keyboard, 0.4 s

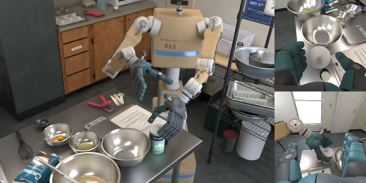R 117 799 1355, 57 31 -76, -80 0 -60, 156, tips 0 -96 181, 43 93 184, 14 93 184, -14 93 184, -43 93 184. L 142 967 1231, -62 71 -34, -48 0 88, 106, tips 0 68 181, 43 -64 184, 14 -64 184, -14 -64 184, -43 -64 184. Camera 1113, 2 53 85, 100 -3 0

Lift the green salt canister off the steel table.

L> a3 f26 s4 x9 thumb 0 -10 1 index 0 4 0 middle 0 4 0 ring 0 4 0 little 0 4 0
